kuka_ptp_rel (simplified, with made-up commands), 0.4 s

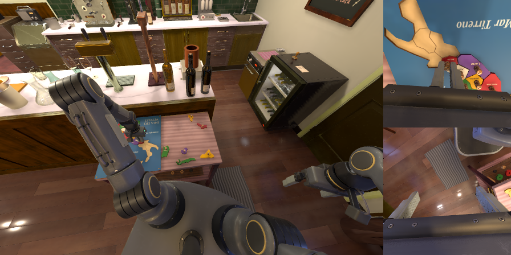R joints -5 -21 -16 126 -27 73 -2, 236 -330 287, 0 0 -100, 0 100 0, 110. L joints 33 35 -11 104 -18 29 -10, 359 460 37, 0 0 -100, -28 96 0, 10. Torso joints 493. Base. Camera 42 21 766, 56 16 -81, 28 -96 0

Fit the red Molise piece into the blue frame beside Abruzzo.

L: PTP_REL {A1 0.06, A2 0.29, A3 0.04, A4 -0.16, A5 0.03, A6 -0.27, A7 -0.01}
L: GRIP(25.3)
